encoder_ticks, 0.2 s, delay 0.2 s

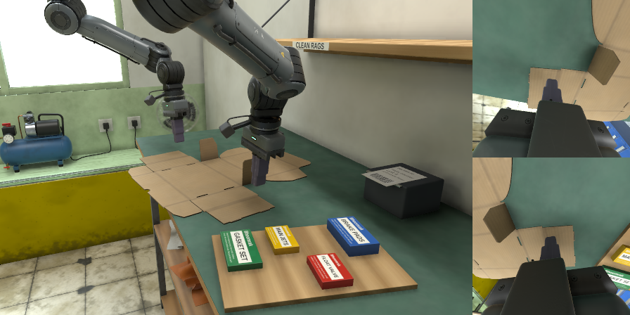R joints -4 27 -26 83 -50 -50 75, 305 -222 58, 0 14 -99, -1 -99 -14, 0. L joints -1 28 -30 82 -50 -49 78, 308 205 58, 0 -14 -99, -1 -99 14, 0. Torso joints 703. Base. Camera -169 -836 378, 53 79 -32, 83 -56 -1
2003,2361,1757,2989,1480,1482,2896,0,2034,2362,1706,2983,1480,1486,2931,0,703,0,0,2048

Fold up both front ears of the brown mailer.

1940,2433,1716,3033,1577,1459,2878,0,1967,2435,1673,3030,1577,1460,2905,0,703,0,0,2048
